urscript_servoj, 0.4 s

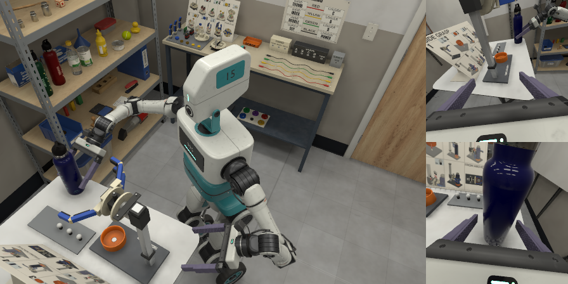R joints 53 55 -40 116 -123 58 22, 601 -185 68, 76 41 -50, 48 -88 0, 111. L joints -11 47 69 130 -68 94 -24, 337 352 140, 69 -59 -43, -68 -73 -9, 128. Torso joints 358. Base. Camera 561 775 1134, -39 -58 -72, -85 52 4
servoj([0.9164, 0.9583, -0.7042, 2.0205, -2.1513, 1.0038, 0.3846]) # right
rq_move(34) # right
servoj([-0.1985, 0.8226, 1.2014, 2.2719, -1.1884, 1.6431, -0.4134]) # left
rq_move(0) # left
set_torso([0.358])
set_base([0.000, 0.000, 0.0000])

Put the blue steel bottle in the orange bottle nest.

servoj([0.9159, 0.9586, -0.7042, 2.0210, -2.1523, 1.0031, 0.3848]) # right
rq_move(114) # right
set_base([0.000, 0.000, 0.0001])
